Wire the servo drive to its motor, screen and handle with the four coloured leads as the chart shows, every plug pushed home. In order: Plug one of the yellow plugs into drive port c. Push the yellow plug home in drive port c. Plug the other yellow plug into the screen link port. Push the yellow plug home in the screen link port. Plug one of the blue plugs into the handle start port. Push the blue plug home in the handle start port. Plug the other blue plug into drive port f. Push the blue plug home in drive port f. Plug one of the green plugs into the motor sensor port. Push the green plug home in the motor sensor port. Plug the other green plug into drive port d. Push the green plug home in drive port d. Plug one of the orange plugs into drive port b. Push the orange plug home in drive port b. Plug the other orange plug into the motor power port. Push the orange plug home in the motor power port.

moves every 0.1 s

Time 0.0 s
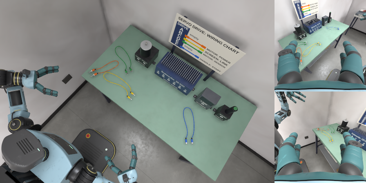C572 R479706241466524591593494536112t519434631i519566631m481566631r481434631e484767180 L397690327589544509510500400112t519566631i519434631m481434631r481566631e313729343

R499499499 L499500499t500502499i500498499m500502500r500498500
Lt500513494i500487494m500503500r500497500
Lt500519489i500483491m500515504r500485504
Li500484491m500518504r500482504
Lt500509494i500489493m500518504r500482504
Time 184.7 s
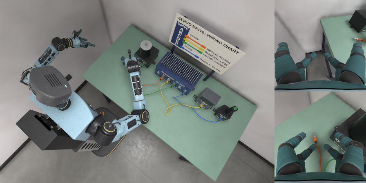C572 R483771403484570569598500522073t519456631i519545631m481518631r481481631e502755292 L407762438566553553563500422112t519586620i519414620m481482631r481518631e320755356

R472537516526487508500e483526479
R486540507531494510500e485529466
R495537501531498510500e487524467
R500530498526500508500e491517474
R503521498519502505500e495509483
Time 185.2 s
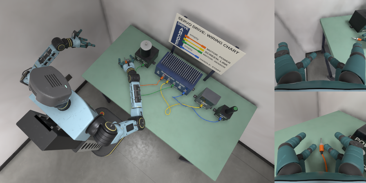C572 R477784407471537588595500532073t519456631i519545631m481518631r481481631e496764283 L407762438566553553563500422112t519586620i519414620m481482631r481518631e320755356

R503513498e498504491
Re499501496
hold
R501500498
hold
hold
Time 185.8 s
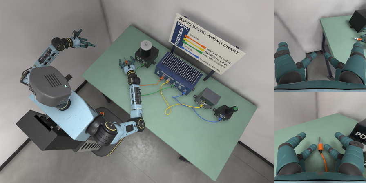C572 R478786407472531591595500530073t519456631i519545631m481518631r481481631e495765280 L407762438566553553563500422112t519586620i519414620m481482631r481518631e320755356

R499501500500499501500
R499503501500498501500
R499505501500497501500
R500506501500497500500
R500506501
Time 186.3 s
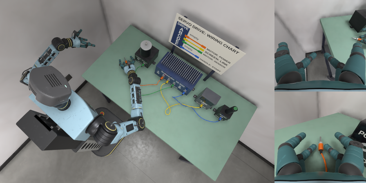C572 R477788408469531590595501532073t519456631i519545631m481518631r481481631e496764282 L407762438566553553563500422112t519586620i519414620m481482631r481518631e320755356

R500506500
R500506499
R500505498
R500504499
R500503499
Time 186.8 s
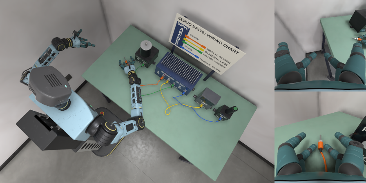C572 R477791408468531590594500533073t519456631i519545631m481518631r481481631e495764282 L407762438566553553563500422112t519586620i519414620m481482631r481518631e320755356

R500503499
R500504498
Rr500501500
R500499499m500501500
hold
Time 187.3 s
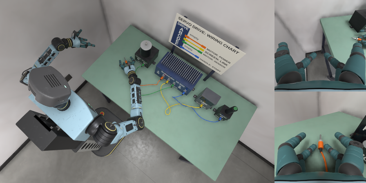C572 R477791408469531590594500533073t519456631i519545631m481518631r481482631e495764283 L407762438566553553563500422112t519586620i519414620m481482631r481518631e320755356

Rm500500501r500501501
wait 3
Rm500500499r500499499
R500499499
Rm500500498r500498498
hold
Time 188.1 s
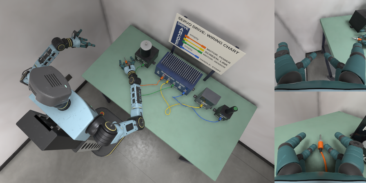C572 R477791408468531590594500533073t519456631i519545631m481518631r481482631e495764282 L407762438566553553563500422112t519586620i519414620m481482631r481518631e320755356

Rr500499499
Rm500500501r500500501
Rr500501501
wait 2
Rm500491500r500508501
Rm500488498r500512498
Rm500488497r500512497
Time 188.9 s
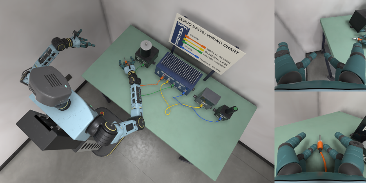C572 R477791408468531590594500533073t519456631i519545631m481514631r481485632e495764282 L407762438566553553563500422112t519586620i519414620m481482631r481518631e320755356

Rm500486495r500515495
Rm500485494r500516494
Rr500515494
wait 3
R498488496
R496477493
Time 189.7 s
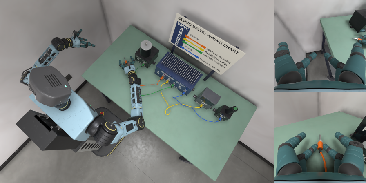C572 R477790408468531590594500533073t519456631i519545631m481513631r481486632e496764282 L407762438566553553563500422112t519586620i519414620m481482631r481518631e320755356

R490471485
R484473478
R480478474
R481483475
R487489482
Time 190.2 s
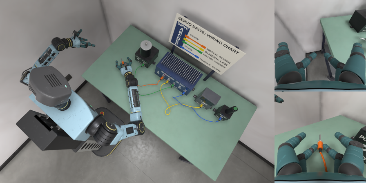C572 R471780400469531590594500533073t519456631i519545631m481513631r481486632e496766275 L407762438566553553563500422112t519586620i519414620m481482631r481518631e320755356

R493494490
hold
hold
hold
hold
Rt500487501i500506501
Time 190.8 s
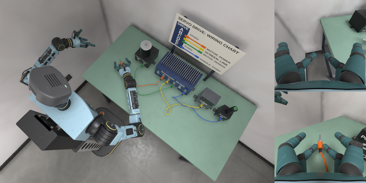C572 R470779398469531590594500533073t519456631i519545631m481513631r481486632e495767273 L407762438566553553563500422112t519586620i519414620m481482631r481518631e320755356

Rt500485500i500509500
Rt500479496i500516497
Rt500479494i500516497
Rt500482494i500514497
Rt500486495i500510498
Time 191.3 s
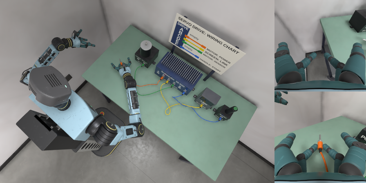C572 R470779398468531590594500533112t519428627i519562629m481513631r481486632e495767273 L407762438566553553563500422112t519586620i519414620m481482631r481518631e320755356

Rt500488495i500508498
Rt500490495i500507498
Ri500507498
hold
hold
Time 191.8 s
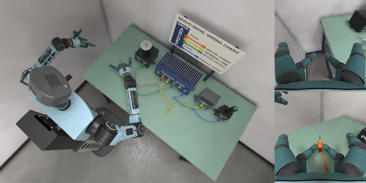C572 R470779398468531590594500533112t519414620i519573626m481513631r481486632e495767273 L407762438566553553563500422112t519586620i519414620m481482631r481518631e320755356

R499497500494500497500
R499493501487501495500
R501487501481505493500
R504484500479510493500
R510480497483518495500
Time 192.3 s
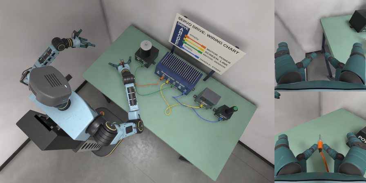C572 R470776398476551583596500527112t519414620i519573626m481513631r481486632e494766278 L407762438566553553563500422112t519586620i519414620m481482631r481518631e320755356

R514479494489525497500
R516479492495530499500
R517481491498531500500
R517486491500532500500e476509506
R517491491501532500500e476508507
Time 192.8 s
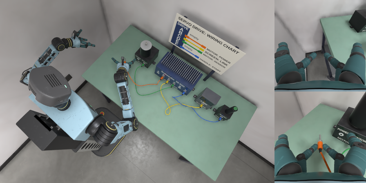C572 R477768396511557582599500487112t519414620i519573626m481513631r481486632e486769283 L407762438566553553563500422112t519586620i519414620m481482631r481518631e320755356

R516497491501532499500
R516501491502531499500
R516506492504531498500
R516511494506529497500
R516519499510524494500e483505497
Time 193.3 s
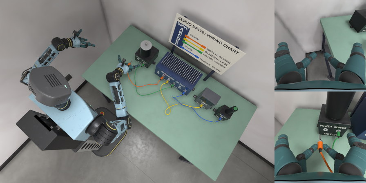C572 R485770393545553572584500446112t519414620i519573626m481513631r481486632e475772285 L407762438566553553563500422112t519586620i519414620m481482631r481518631e320755356

R515526504514517490500e491504492
R513529508516509488500
R510527509515503489500
R505519506510500492500
hold
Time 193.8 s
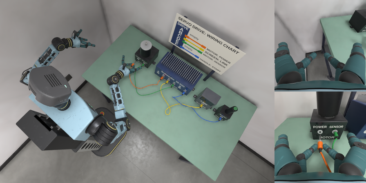C572 R490779396560532573578500437112t519414620i519573626m481513631r481486632e473774282 L407762438566553553563500422112t519586620i519414620m481482631r481518631e320755356

hold
hold
hold
hold
R501500500
R503500501
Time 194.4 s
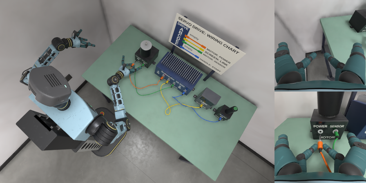C572 R490780396560531574578500437112t519414620i519573626m481513631r481486632e473774281 L407762438566553553563500422112t519586620i519414620m481482631r481518631e320755356

R505500502500500501500
R506500503
R505499504499500501500
R505499504
R504499504
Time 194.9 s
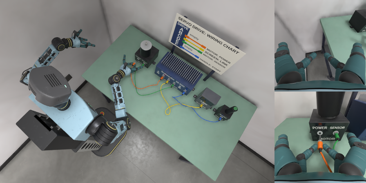C572 R493780398559532574578500437112t519414620i519573626m481513631r481486632e474773283 L407762438566553553563500422112t519586620i519414620m481482631r481518631e320755356

R505500504
R505499505
R505499505
R504499505
R504499504
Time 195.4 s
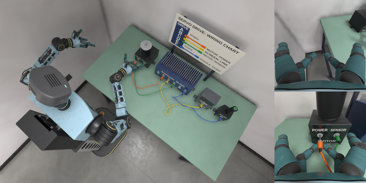C572 R494780401559532574578500437112t519414620i519573626m481513631r481486632e474772285 L407762438566553553563500422112t519586620i519414620m481482631r481518631e320755356

R504499504
R505499504
R505499504
R505499505
hold
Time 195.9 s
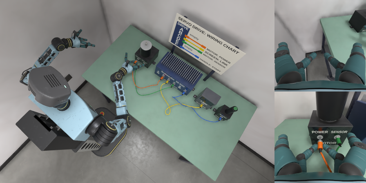C572 R496780402559533574578500437112t519414620i519573626m481513631r481487631e475772287 L407761438566553553563500422112t519586620i519414620m481482631r481518631e320755356

hold
hold
hold
hold
hold
Ri500506498m500507500r500493500
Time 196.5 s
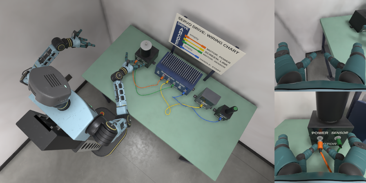C572 R496780403559533574578500437112t519414620i519573626m481513631r481487631e475772287 L407762438566553553563500422112t519586620i519414620m481482631r481518631e320755356

Rm500509500r500491500
Ri500506498m500508499r500492499
Ri500506497m500506500
Ri500507496m500500499r500501500
Rm500498500
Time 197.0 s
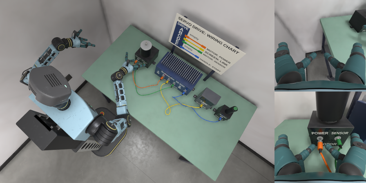C572 R497780403559533574578500437112t519414620i519582623m481521631r481479631e475772287 L407762438566553553563500422112t519586620i519414620m481482631r481518631e320755356

Rm500497500r500503500
Rr500502500
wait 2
R498500496
R496500493
R494500491e501502495
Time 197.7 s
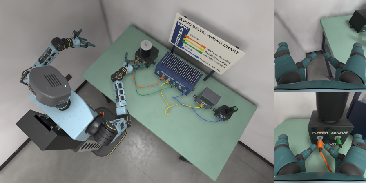C572 R496780403559533574578500437112t519414620i519586620m481518631r481482631e475772287 L407762438566553553563500422112t519586620i519414620m481482631r481518631e320755356

R494500491
R496500493
hold
hold
hold
Rm500492500r500507500
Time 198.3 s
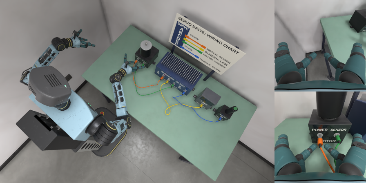C572 R494781400559532574578500437112t519414620i519586620m481518631r481482631e475772285 L407762438566553553563500422112t519586620i519414620m481482631r481518631e320755356

Rm500490499r500511499
Rm500489499r500511499
Rm500491498r500509498
Rm500492498r500510497
Rm500487496r500512496
Rm500487495r500512496
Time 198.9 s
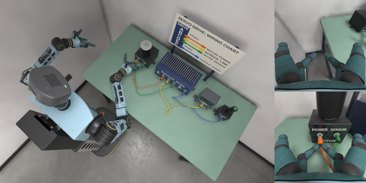C572 R494781400559533574578500437112t519414620i519586620m481510631r481490631e475772285 L407762438566553553563500422112t519586620i519414620m481482631r481518631e320755356

Rm500485494
Rm500484492
hold
hold
R501499500
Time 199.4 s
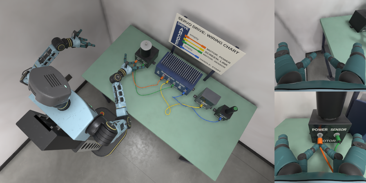C572 R494781400559533574578500437112t519414620i519586620m481508631r481490632e475772285 L407762438566553553563500422112t519586620i519414620m481482631r481518631e320755356

R502498502
R503498503
R505498505
R506499506
R507499507m500495498
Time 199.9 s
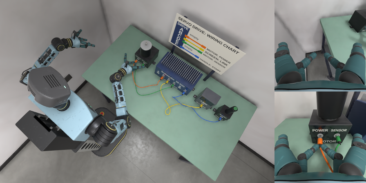C572 R494780401559533574578500437112t519414620i519586620m481508630r481490631e475772286 L407761437566553553563500422112t519586620i519414620m481482631r481518631e320755356

R508500508m500493496
R509500509m500489495
R510500509m500485493
R510500510m500486494
R509500509
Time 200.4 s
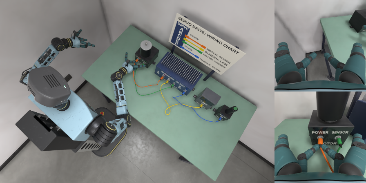C572 R496780403559533573578500437112t519414620i519586620m481509630r481491631e475771288 L407761438566553553563500422112t519586620i519414620m481482631r481518631e320755356

R508500508
R508499507
hold
R507499506
R505499504m500492498
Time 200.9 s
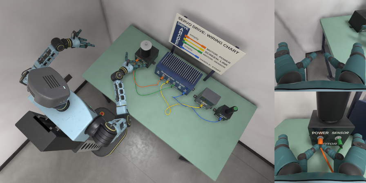C572 R496780403559534573578500437112t519414620i519586620m481509630r481491631e475771288 L407761437566553553563500422112t519586620i519414620m481482631r481518631e320755356

R504499502m500490498
R504499501
hold
R504499502m500488496
Rm500486494
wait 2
Rm500509500r500491500
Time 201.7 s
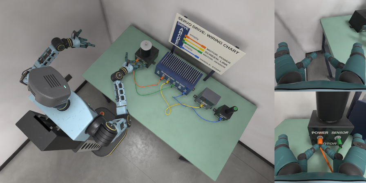C572 R496780403559533573578500437112t519414620i519586620m481508631r481490631e475771288 L407761438566553553563500422112t519586620i519414620m481482631r481518631e320755356

Rm500507499r500493499
hold
Rm500507499r500492499
Rm500509499r500491499
Rm500504501r500497501
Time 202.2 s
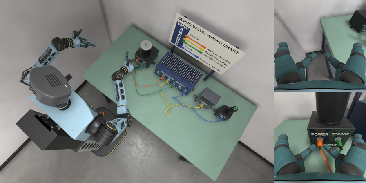C572 R497780404559533574578500437112t519414620i519586620m481519629r481479630e475771288 L407762438566553553563500422112t519586620i519414620m481482631r481518631e320755356

Rm500501501r500501501
Rr500504501
Rm500498501
hold
R500499499
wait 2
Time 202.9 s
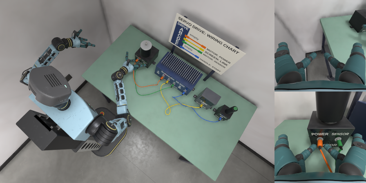C572 R497780404559533574578500437112t519414620i519586620m481518631r481482631e475771288 L407762438566553553563500422112t519586620i519414620m481482631r481518631e320755356

R495488491
R492477483500500501500e503503491
R501469469498500503500e509504482
R516470457494501505500e517503476
R534474448491500507500e525501469
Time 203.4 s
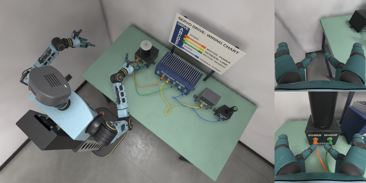C572 R498771394558537572578501437112t519414620i519586620m481518631r481482631e477772283 L407762438566553553563499422112t519586620i519414620m481482631r481518631e320755356

R545478443489500508500e531497466
R552480440487500509500e534494465
R554481439487500510500e534490466
R554482438487500510500e534487466
R554482438488499509500
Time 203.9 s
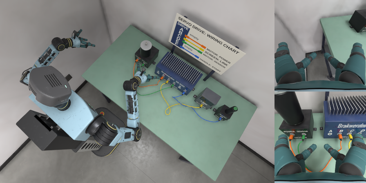C572 R519764369551556565578501437112t519414620i519586620m481518631r481482631e490770268 L407762438566553553563500422112t519586620i519414620m481482631r481518631e320755356

R554483437489498508500
R552486435491497506500
R548492432496494502500
R543498431501491498500
R537502435506490495500
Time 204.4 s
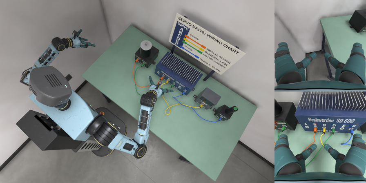C572 R538761342543563565583501444112t519414620i519586620m481518631r481482631e497764246 L407762438566553553562500422112t519586620i519414620m481482631r481518631e320755356

R531503441508490494500
R525503449509491494500
R521503458508492495500
R514502472
hold
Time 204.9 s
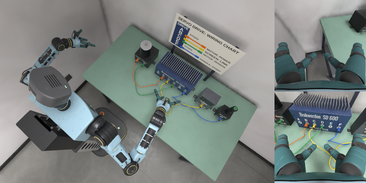C572 R547762324538553576589501455112t519414620i519586620m481518631r481482631e485759224 L407761438566553553563500422112t519586620i519414620m481482631r481518631e320755356

hold
hold
hold
hold
hold
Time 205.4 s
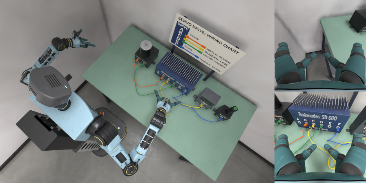C572 R547762324538553576589501455112t519414620i519586620m481518631r481482631e485759224 L407762438566553553563500422112t519586620i519414620m481482631r481518631e320755356

hold
hold
hold
hold
hold
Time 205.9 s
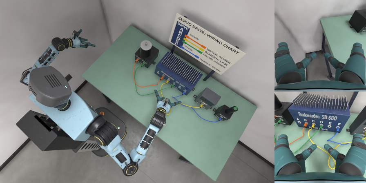C572 R547762324538553576589501455112t519414620i519586620m481518631r481482631e485759224 L407762438566553553563500422112t519586620i519414620m481482631r481518631e320755356

done
